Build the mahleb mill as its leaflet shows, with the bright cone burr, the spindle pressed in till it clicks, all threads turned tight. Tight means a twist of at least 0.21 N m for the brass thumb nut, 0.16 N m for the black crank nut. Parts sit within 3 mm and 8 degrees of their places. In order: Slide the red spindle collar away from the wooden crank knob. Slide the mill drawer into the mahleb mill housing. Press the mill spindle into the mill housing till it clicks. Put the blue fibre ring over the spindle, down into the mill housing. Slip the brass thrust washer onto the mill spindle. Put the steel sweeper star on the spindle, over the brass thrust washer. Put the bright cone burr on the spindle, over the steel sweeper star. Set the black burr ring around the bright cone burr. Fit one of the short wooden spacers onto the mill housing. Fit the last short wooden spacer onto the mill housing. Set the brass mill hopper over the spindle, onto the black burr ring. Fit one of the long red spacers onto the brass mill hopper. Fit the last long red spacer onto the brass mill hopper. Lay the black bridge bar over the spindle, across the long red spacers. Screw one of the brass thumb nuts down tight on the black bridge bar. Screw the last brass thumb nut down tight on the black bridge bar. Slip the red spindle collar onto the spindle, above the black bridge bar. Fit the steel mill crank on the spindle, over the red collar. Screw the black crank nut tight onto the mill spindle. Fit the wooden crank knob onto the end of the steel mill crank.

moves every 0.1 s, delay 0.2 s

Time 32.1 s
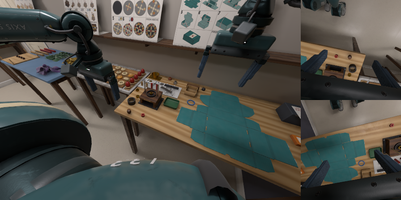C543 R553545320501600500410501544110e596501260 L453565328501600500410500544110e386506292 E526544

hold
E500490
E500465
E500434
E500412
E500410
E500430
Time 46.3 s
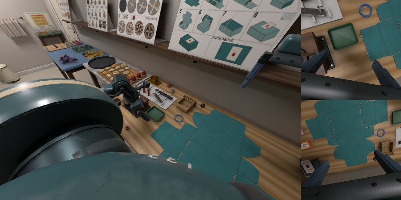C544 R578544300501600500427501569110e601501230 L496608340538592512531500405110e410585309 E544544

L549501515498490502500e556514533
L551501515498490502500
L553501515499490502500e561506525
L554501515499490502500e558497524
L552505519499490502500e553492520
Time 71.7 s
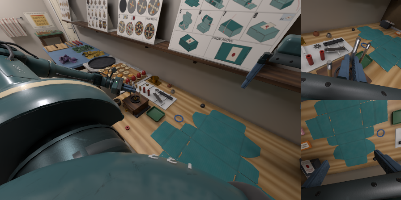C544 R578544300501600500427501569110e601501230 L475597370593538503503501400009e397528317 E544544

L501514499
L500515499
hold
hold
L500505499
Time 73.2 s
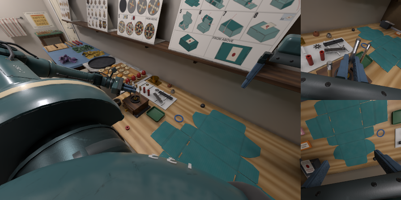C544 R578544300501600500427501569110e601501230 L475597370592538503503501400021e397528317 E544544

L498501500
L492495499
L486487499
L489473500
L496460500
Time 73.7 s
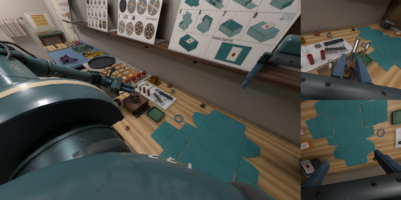C544 R578544300501600500427501569110e601501230 L472594370592538503504500400024e396526315 E544544

L500453499500500502500
L503452498500499505540
L514465494499497509540
L525483490498495512540
L535504486498495513533
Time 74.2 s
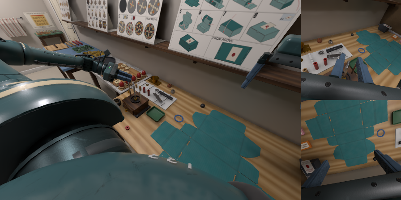C544 R578544300501600500427501569110e601501230 L473572369589545505506500400037e394513306 E544544

L540519484498495512500
L542526482498496510500
L541526482499496510500
L539524484499496510500
L536522485499496510500
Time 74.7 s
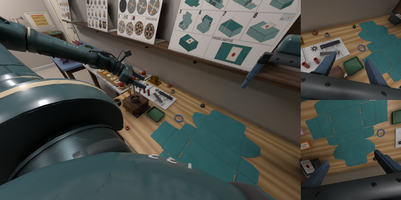C544 R578544300501600500427501569110e601501230 L494580361577563511515499401070e403505314 E544544

L534522485498496509500
L535523485498496509500
L536525485498497509500
L536529484498497509500
L535533485499496509500
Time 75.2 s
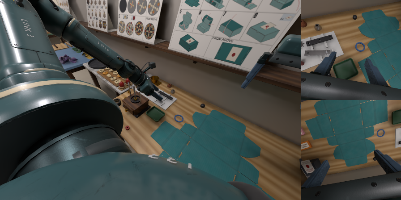C544 R578544300501600500427501569110e601501230 L514592353564576513522499402070e431494330 E544544

L534537486499497508500
L532539487498497507500e563519517
L529540489498497506500e547529517
L524536490499498505500e531534516
L517527493500499504500e517530513
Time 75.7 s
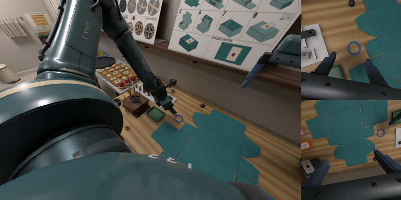C544 R578544300501600500427501569110e601501230 L532612345552584514527499404070e466500340 E544544

L511517496500499503500e508521509
L505508499
hold
hold
hold
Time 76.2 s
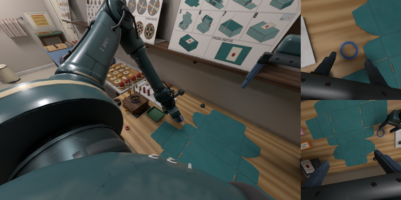C544 R578544300501600500427501569110e601501230 L537620342548587515529500404070e472510344 E544544

hold
L506508503e504510503
L513516506e507519506
L512517507e506521506
L507509504
L502502501500501500500
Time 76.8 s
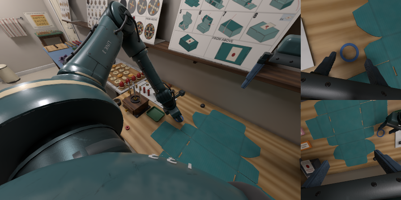C544 R578544300501600500427501569110e601501230 L541625344548587515529500404070e474515346 E544544

L500500500
hold
hold
hold
L499490499
L499478497e493481495
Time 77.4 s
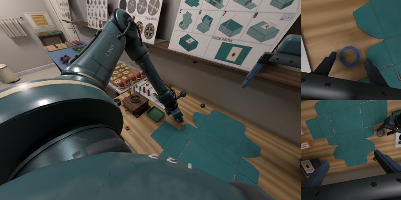C544 R578544300501600500427501569110e601501229 L542626345548587514528500404070e474516346 E544544

L499463495e488471491
L498454494e485463486
L498451494e484461482
L498455494e483467482
L499466495e487475485
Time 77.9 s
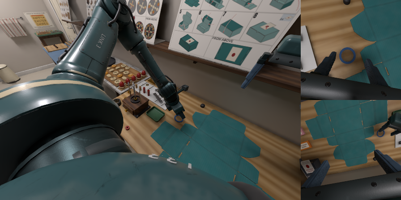C544 R578545300501600500427501569110e601501230 L541609343548586514528500404070e467500340 E544544

L500478497e493484490
L500490498e497492495
Le499498498
hold
hold
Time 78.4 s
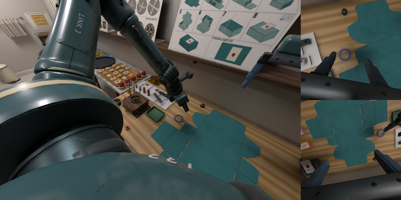C544 R578544300501600500427501569110e601501230 L541596341548587514528500404070e463493336 E544544

hold
L500499501
L501497503500499499500
L501494506500499497500
L501491509501498495500e489500500
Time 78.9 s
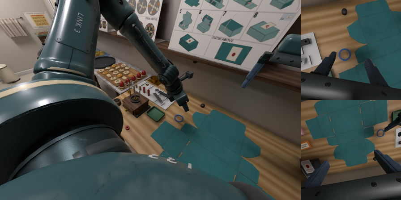C544 R578544300501600500427501569110e601501230 L541595341549586514529499404070e463492335 E544544

L501488511501498493500e486499500
L501485513500498492500e483499499
L500483514500498491500e480499499
L498481515500498490500e476500498
L497478515499498488500e473502497
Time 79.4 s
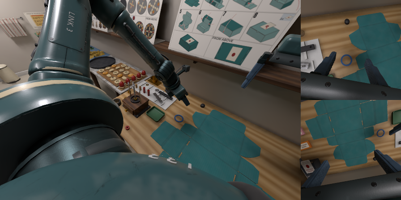C544 R578544300501600500427501569110e601501230 L541588347559579517532496405070e455492335 E544544

L496477514499499487500e470503497
L495476512498499487500e469505497
L493477509497500488500e467508496
L490478507496501488500
L488480503496502488500e465513495
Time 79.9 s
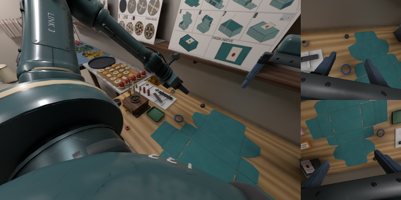C544 R578544300501600500427501569110e601501230 L538576354575565515531486406070e439494333 E544544

L487483499495504489500e464517495
L486487495494505490500e465522495
L484492491493506492500e467524495
L484496487492507494500e469526495
L484502484492508496500e473531496
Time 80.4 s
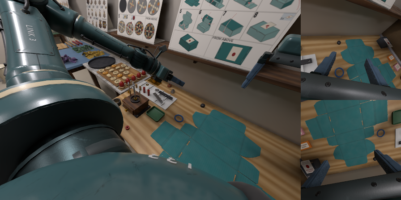C544 R578544300501600500427500569110e601501229 L531568353586550504521471406070e421503330 E544544

L485508481492509498500e476534497
L487512479492510500500e480536499
L488517477493510503500e485538500
L489522477494510505500e487539500
L491525477495510507500e493540502
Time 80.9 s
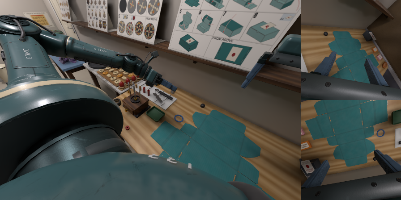C544 R578544300501600500427500569110e601501230 L523573342586547482505457410070e408522329 E544544

L494528479497509509500e498539504
L497530481499508511500
L499530484500506512500e506538506
L501530488502505512500e511534507
L505528491504504512500e516532509
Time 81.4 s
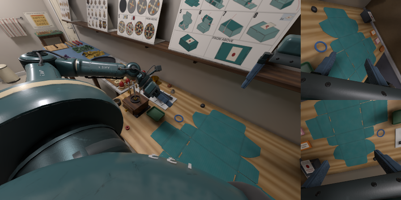C544 R578544300501600500427501569110e601501229 L520588331573560467499452412070e408543331 E544544

L507527494506502512500
L509523498508500512500
L511520502509498511500
L514516505510497510500e524520510
L515512507511496508500e525515510
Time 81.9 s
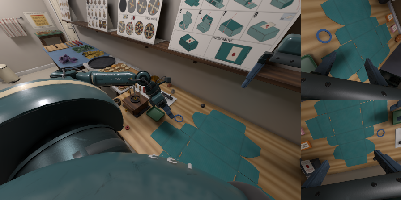C544 R578544300501600500427501569110e601501230 L525601329557577473506463407070e418559335 E544544

L516508508511495507500e524513509
L516505509511494505500e524513507
L516502510511494503500e523508507
L515499509510494502500e521507506
L515497508509494502500e520505506
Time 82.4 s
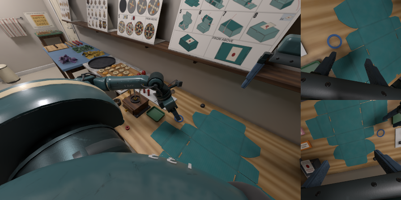C544 R578544300501600500427501569110e601501230 L533606333549587494518483403070e431566340 E544544

L513496507508495501500e518504505
L511495507507496500500e514502504
L509496505506496499500e512502502
L508496504505497499500e509501502
L505498502503498500500
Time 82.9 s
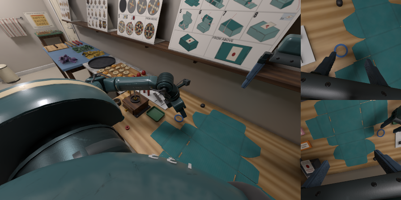C544 R578544300501600500427501569110e601501230 L540603337548587511527497404070e440568342 E544544

L502498502
hold
hold
hold
L499510503
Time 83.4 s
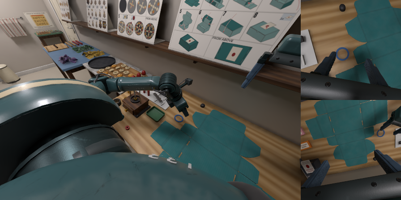C544 R578544300501600500427501569110e601501230 L541603337548587514529500404070e442568343 E544544

L497520508501500500500
L496528512
L495532513
L496529511500500499500
L497521509
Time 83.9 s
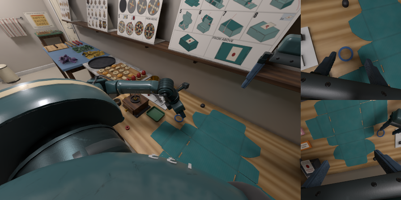C544 R578544300501600500427501569110e601501230 L539614342548587515529501404070e438570341 E544544

L498511505
hold
hold
hold
L505509500
L509519501
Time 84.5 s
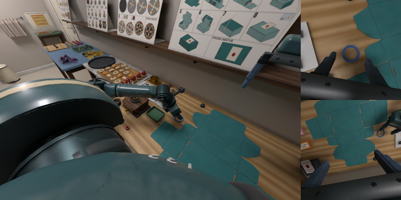C544 R578544300501600500427501569110e601501230 L538620344548586515529500404070e436571340 E544544

L511524502
L511522502
L509518502
L507514502
L504507501
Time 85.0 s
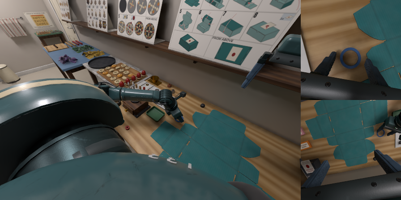C544 R578544300501600500427501569110e601501230 L543629345548586515529500404070e442577338 E544544

hold
L500500500
hold
L500500500499500501460
L500499500500500500460
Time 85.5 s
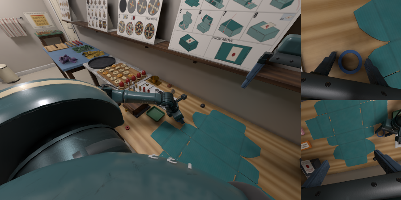C544 R578544300501600500427501569110e601501230 L544632345548586515529500404070e443578338 E544544

L500499500501500500460
L500500500500500500490
L501500499500500500490
L501500500500500500490
L500500500
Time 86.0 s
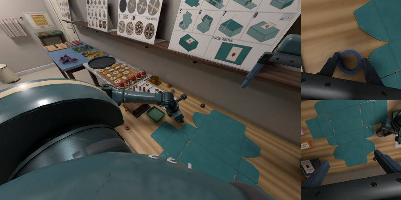C544 R578544300501600500427501569110e601501230 L545632345548587515529500404057e443578338 E544544

hold
hold
hold
L499488500
L496476499500499500500
L484468498500497500500
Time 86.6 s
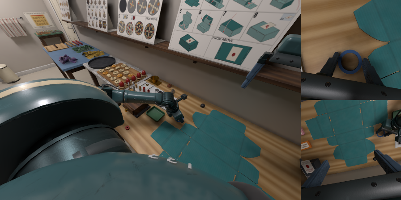C544 R578544300501600500427501569110e601501230 L544630345548587515529500404056e443578338 E544544

L470466496500495501500
L463464496500494500500
L461463495499493500500e464466500
L460463496499493501500
L459463497500493501500
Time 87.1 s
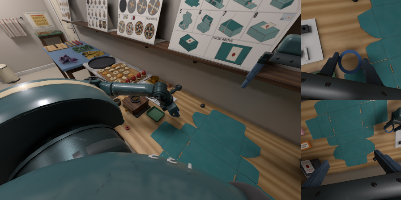C544 R578544300501600500427501569110e601501230 L530611343547586519537500407056e429565339 E544544

L458464500500492500500
L457466503499491500500
L456468507499491501500
L455470511499490501500
L455472515500489500500
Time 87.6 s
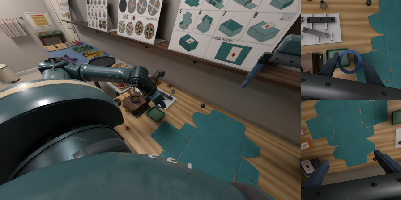C544 R578544300501600500427501569110e601501230 L507592344543587526551500414056e408541331 E544544

L454474517500488500500
L454474518500488500500e476458450
L454475520500489500500
L456482523500491500500
L459489526500493500500
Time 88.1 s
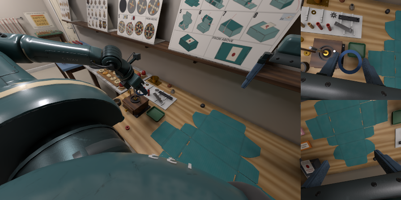C544 R578544300501600500427501569110e601501230 L482578354537587534568500426056e394515306 E544544

L468497524500496500500
L478502519
L489502511
hold
hold
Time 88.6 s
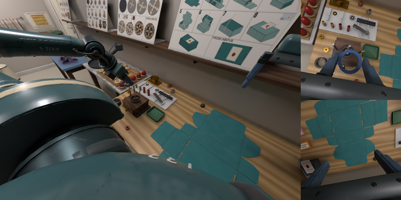C544 R578544300501600500427501569110e601501229 L467575364535587536572500431056e391512297 E544544

hold
L508502509
L515504517
L516511519
L513518516
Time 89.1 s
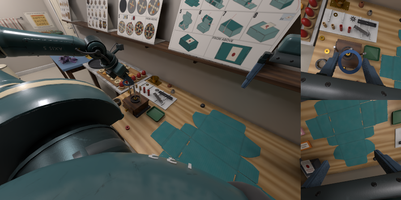C544 R578544300501600500427501569110e601501230 L471576367534587536572500431056e393513303 E544544

L508528509
L503535503
L500539500
L500539499
L500539499
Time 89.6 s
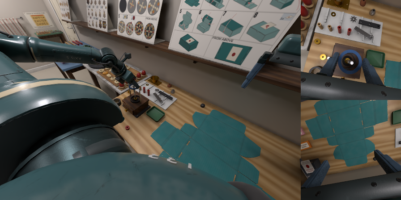C544 R578544300501600500427501569110e601501230 L474592372534587536572500431056e396518313 E544544

L500537500
L499529500
L499520500
L500510500
hold
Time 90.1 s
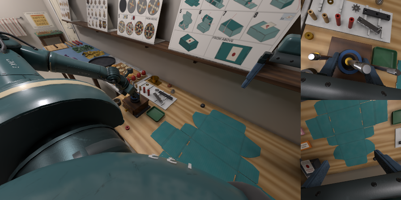C544 R578544300501600500427501569110e601501229 L474609372534587536572500431056e399524318 E544544

hold
hold
L499502500
L499504500
hold
hold
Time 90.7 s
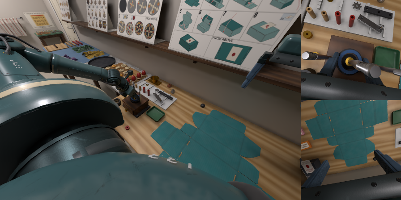C544 R578544300501600500427501569110e601501230 L474611372534587536572500431056e399524319 E544544

L500501499
hold
hold
L500499500500500500510
L499498499500500500506
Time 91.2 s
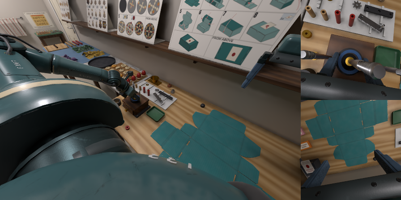C544 R578544300501600500427501569110e601501230 L474611371534587536572501431056e399525319 E544544

L497491497
L495482494
L496470495
L498462498e493486483
L499457500
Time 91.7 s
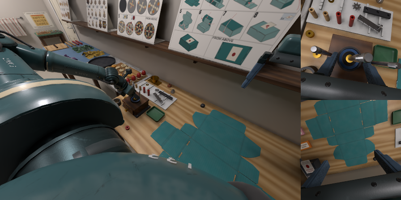C544 R578544300501600500427501569110e601501230 L472604370534587537572501431062e397519315 E544544

L500453500
L501451499
L504453498500501500500
L518464491500505500500
L533475484500510500500
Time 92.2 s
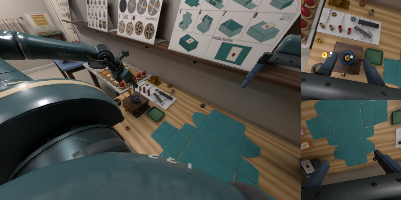C544 R578544300501600500427501569110e601501230 L473579369535586536572500431062e394514306 E544544

L542483480500512500500
L543486479500512500500
L542488479500512500500e516533536
L539488480500511500500
L532491485500508499500
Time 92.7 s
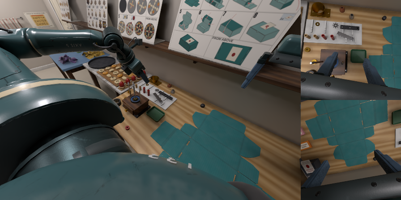C544 R578544300501600500427501569110e601501230 L493568359541587529557500418062e399524320 E544544

L522494490500506499500
L511497494
L504499498500501500500
hold
hold
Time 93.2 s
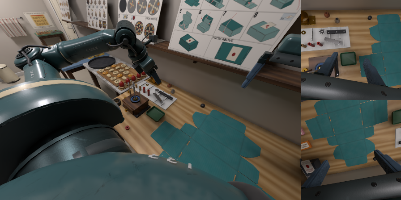C544 R578544300501600500427501569110e601501230 L504565354544586525549500413062e407537330 E544544

hold
B500502502
B500505504
B501509508
B501513511
B502516514
